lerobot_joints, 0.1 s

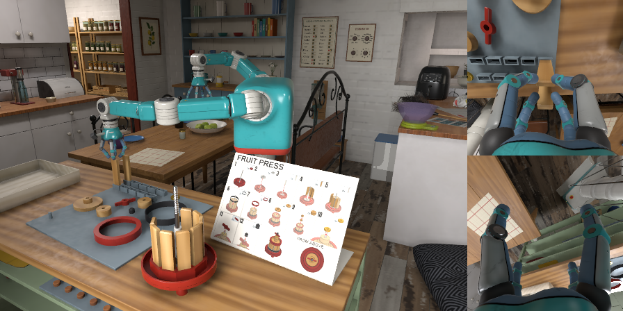R joints 103 78 -82 115 -67 90 147, 394 -280 318, 0 0 -100, 0 100 0, 126, tips 0 -73 123, 72 0 123, 0 72 123, -72 0 123. L joints 80 38 -66 43 -95 90 42, 622 300 164, 0 0 -100, 92 38 0, 32, tips 0 22 123, 23 0 123, 0 -23 123, -23 0 123. Torso joints 512. Base. Camera -121 1615 632, 16 -94 -31, -99 -17 0
{"right_j1.pos": 102.9, "right_j2.pos": 77.9, "right_j3.pos": -81.7, "right_j4.pos": 114.5, "right_j5.pos": -66.7, "right_j6.pos": 90.3, "right_j7.pos": 147.4, "right_grip.pos": 100, "right_thumb_x.pos": 0.0, "right_thumb_y.pos": -72.6, "right_thumb_z.pos": 123.2, "right_index_x.pos": 72.4, "right_index_y.pos": 0.0, "right_index_z.pos": 123.3, "right_middle_x.pos": 0.0, "right_middle_y.pos": 72.4, "right_middle_z.pos": 123.3, "right_ring_x.pos": -72.4, "right_ring_y.pos": 0.0, "right_ring_z.pos": 123.3, "left_j1.pos": 80.1, "left_j2.pos": 37.9, "left_j3.pos": -66.0, "left_j4.pos": 42.7, "left_j5.pos": -95.1, "left_j6.pos": 90.3, "left_j7.pos": 42.4, "left_grip.pos": 25, "left_thumb_x.pos": 0.0, "left_thumb_y.pos": 22.3, "left_thumb_z.pos": 123.2, "left_index_x.pos": 23.2, "left_index_y.pos": 0.0, "left_index_z.pos": 123.3, "left_middle_x.pos": 0.0, "left_middle_y.pos": -23.0, "left_middle_z.pos": 122.6, "left_ring_x.pos": -22.9, "left_ring_y.pos": 0.0, "left_ring_z.pos": 123.2, "t1.pos": 511.9, "forward.pos": 0.0, "left.pos": 0.0, "turn_left.pos": 0.0}

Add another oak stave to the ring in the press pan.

{"right_j1.pos": 102.9, "right_j2.pos": 77.8, "right_j3.pos": -81.7, "right_j4.pos": 114.5, "right_j5.pos": -66.7, "right_j6.pos": 90.3, "right_j7.pos": 147.4, "right_grip.pos": 100, "right_thumb_x.pos": 0.0, "right_thumb_y.pos": -72.5, "right_thumb_z.pos": 123.2, "right_index_x.pos": 72.3, "right_index_y.pos": 0.0, "right_index_z.pos": 123.3, "right_middle_x.pos": 0.0, "right_middle_y.pos": 72.3, "right_middle_z.pos": 123.3, "right_ring_x.pos": -72.3, "right_ring_y.pos": 0.0, "right_ring_z.pos": 123.3, "left_j1.pos": 79.0, "left_j2.pos": 37.1, "left_j3.pos": -66.3, "left_j4.pos": 41.8, "left_j5.pos": -95.4, "left_j6.pos": 88.9, "left_j7.pos": 41.4, "left_grip.pos": 25, "left_thumb_x.pos": 0.0, "left_thumb_y.pos": 22.8, "left_thumb_z.pos": 123.2, "left_index_x.pos": 23.8, "left_index_y.pos": 0.0, "left_index_z.pos": 123.6, "left_middle_x.pos": 0.0, "left_middle_y.pos": -23.4, "left_middle_z.pos": 123.0, "left_ring_x.pos": -23.5, "left_ring_y.pos": 0.0, "left_ring_z.pos": 123.0, "t1.pos": 511.9, "forward.pos": 0.0, "left.pos": 0.0, "turn_left.pos": 0.0}
